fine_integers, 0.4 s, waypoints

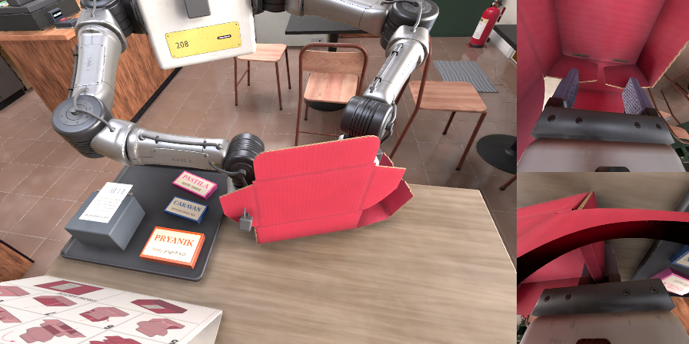R 534 19 903, 0 0 -100, -11 -99 0, 9. L 554 250 953, -2 1 -100, -99 14 2, 72. Camera 917 -16 1434, -68 10 -72, 23 97 -8
53361,1854,90345,-31368,1663,-50,920,55435,25026,95344,20569,-23607,-280,7171

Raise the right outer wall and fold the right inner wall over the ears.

53383,1829,88105,-31407,1589,6,855,55424,25110,95254,20547,-23605,-309,7181
